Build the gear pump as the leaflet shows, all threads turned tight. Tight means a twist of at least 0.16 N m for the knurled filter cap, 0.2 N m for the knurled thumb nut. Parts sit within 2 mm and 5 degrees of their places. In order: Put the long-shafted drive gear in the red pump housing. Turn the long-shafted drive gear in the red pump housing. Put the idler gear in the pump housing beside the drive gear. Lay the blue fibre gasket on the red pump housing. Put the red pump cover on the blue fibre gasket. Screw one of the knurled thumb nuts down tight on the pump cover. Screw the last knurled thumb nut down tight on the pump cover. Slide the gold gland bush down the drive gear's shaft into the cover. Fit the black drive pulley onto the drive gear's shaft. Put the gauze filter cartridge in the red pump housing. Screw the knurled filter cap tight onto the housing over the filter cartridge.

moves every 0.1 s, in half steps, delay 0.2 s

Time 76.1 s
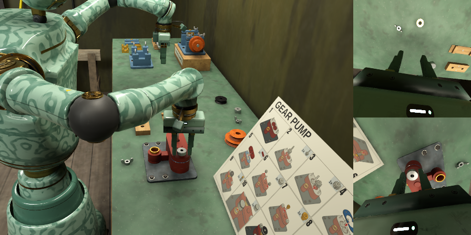C530 R511631433500600500401500486033e467570377 L494611572500600500509500400046e432553612

R499498501500386500500
R500498500500386500500
R500500500500412500500
R499500499500456500500
hold
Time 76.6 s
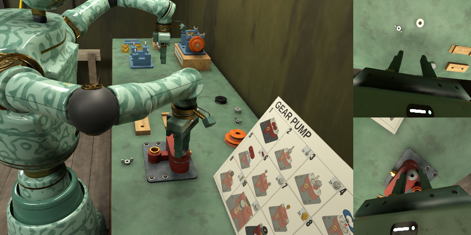C530 R511631433500600500470500405033e466565378 L494611572500600500509500400046e432553612

hold
R500498500500502500467
hold
hold
hold
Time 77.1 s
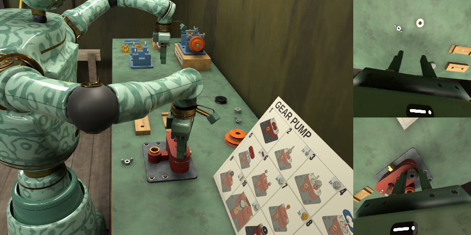C530 R511631433500600500481500402027e466565378 L494611572500600500509500400046e432553612

R499500501500524500500
R499500501500568500500
R499500501500602500500
R499500501500614500500
R499500501500616500500
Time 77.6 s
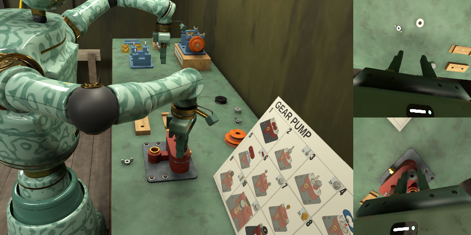C530 R511631433500600500451500413026e466567378 L494611572500600500509500400046e432553612

R499500501500614500500
R499500501500614500500
R499500501500614500500
R499500501501614499500
R499500501501614499500
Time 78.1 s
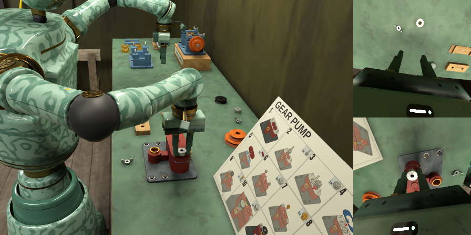C530 R511631433500600499401500488026e467570377 L494611572500600500509500400046e432553612

R499500501500614500500
R499500501500614500500
R499500501501614499500
R499500501501614499500
R499500501500614500500
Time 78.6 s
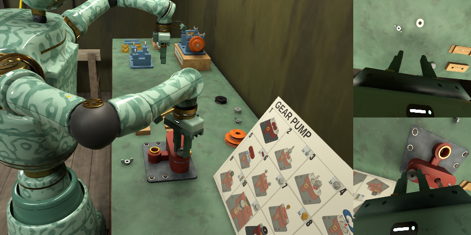C530 R511631433500600499440500580026e467574377 L494611572500600500509500400046e432553612

R500500500500614500500
R500500500500614500500
R500500500500614500500
R500500500501614499500
R500500500501612499500
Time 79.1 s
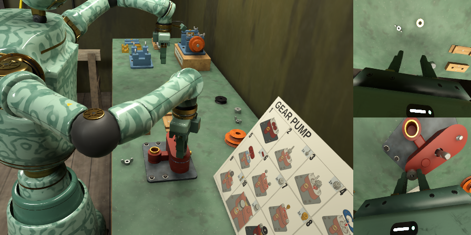C530 R511631433500600499539501592026e467579377 L494611572500600500509500400046e432553612

R500500500500612500500
R500500500500614500500
R500500500500614500500
R500500500500612500500
R499500499501612499500e497532506
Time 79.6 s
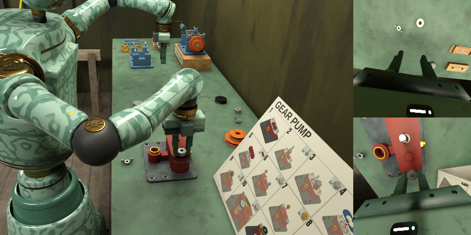C530 R511631433500600499600500502026e467586378 L494611572500600500509500400046e432553612

R499500499501614499500
R499500499500590500500
R499500499500546500500
hold
hold
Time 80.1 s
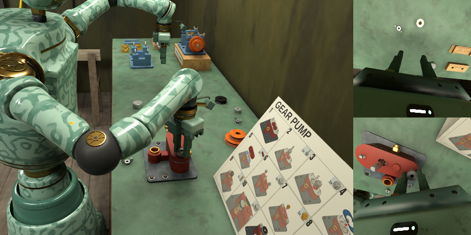C530 R511631433500600500563500422026e466592379 L494611573500600500509500400046e432552612

R499500499500498500510
R499500499500498500507
hold
hold
R499498501500492500500
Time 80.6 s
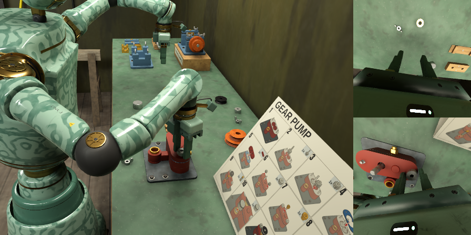C530 R511631433500600500562500421033e466592379 L494611572500600500509500400046e432552612

R499498501500454500500
R499500501500412500500
R500498500500390500500
R500498500500386500500
R500498500500386500500
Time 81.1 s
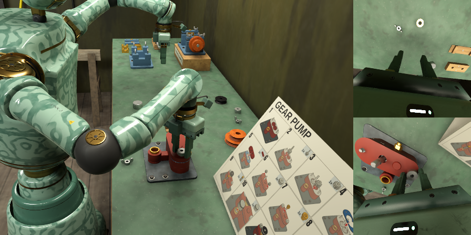C530 R511631433500600500589500454033e466589378 L494611572500600500509500400046e432552612

R499498499500388500500
R499498499500386500500
R499498501500386500500
R499500501500386500500
R500500500500388500500
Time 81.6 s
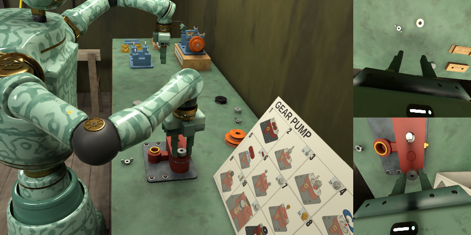C530 R511631433500600500584500554033e467582377 L494611572500600500509500400046e432552612

R499498499500386500500
R499498499500386500500
R500498500500386500500
R500500500500388500500
R500498500500388500500
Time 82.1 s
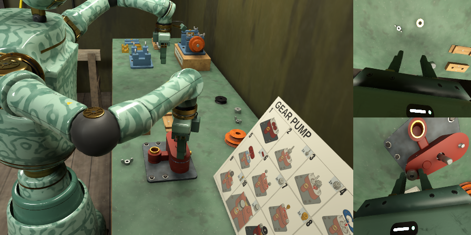C530 R511631433500600499495501600033e467576377 L494611572500600500509500400046e432552612

R497498500500388500500
R497498500500386500500
R500498500500386500500
R500500500501386501500
R500500500500386500500
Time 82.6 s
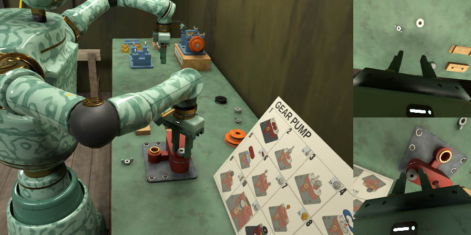C530 R511631433500600499412500547033e467572377 L494611572500600500509500400046e432552612

R499498499500386500500
R497498500500386500500
R499498501500388500500
R500500500500394500500
R500498500500432500500
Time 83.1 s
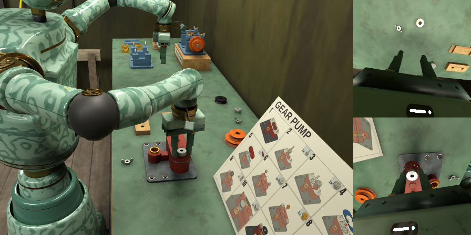C530 R511631433500600500415500447033e466568378 L494611572500600500509500400046e432552612

hold
hold
R499500499500500500467
hold
hold
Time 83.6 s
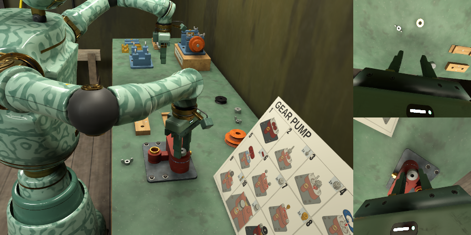C530 R511631433500600500443500418033e466567378 L494611572500600500509500400046e432552612

hold
R500500500500508500500
R500500500500548500500
R500500500500588500500
R500500500500608500500
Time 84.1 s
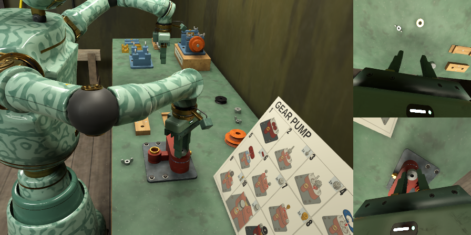C530 R511631433500600500438500421026e466567378 L494611572500600500509500400046e432552612

R500500500500614500500
R500500500500614500500
R500500500500614500500
R500500500500614500500
R499500499500614500500
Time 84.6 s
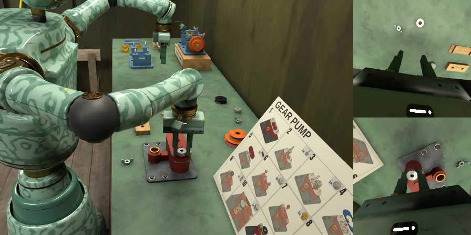C530 R511631433500600500402500519026e467571377 L494611572500600500509500400046e432552612

R499500499500614500500
R497500500500614500500
R499500501500614500500
R499500501500614500500
R497500500500614500500
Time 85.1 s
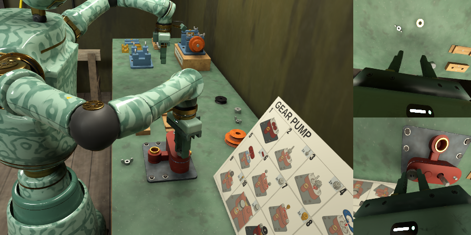C530 R511631433500600500457500591026e467575377 L494611572500600500509500400046e432552612

R497500500500614500500
R497500500500614500500
R499500501500614500500
R499500501500614500500
R499500501500614500500
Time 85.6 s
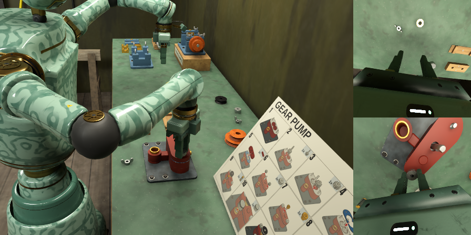C530 R511631433500600500565500576026e466581377 L494611572500600500509500400046e432552612

R499500501500612500500
R499500501500612500500
R499500501500614500500
R499500501500614500500
R499500501500614500500e499532507
